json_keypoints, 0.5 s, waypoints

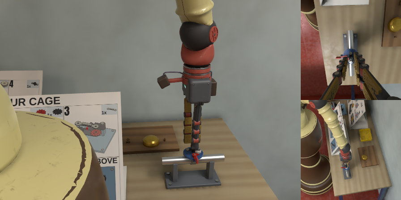R 504 -168 135, 0 0 -100, 88 47 0, 18. Camera -101 -314 516, 84 37 -40, 40 -92 -2
{"arm": {"points": [503.8, -167.8, 255.1, 487.0, -177.0, 135.1, 520.7, -159.3, 135.1]}}

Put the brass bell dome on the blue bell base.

{"arm": {"points": [563.2, -78.6, 292.3, 537.7, -115.6, 172.3, 589.3, -42.1, 172.3]}}
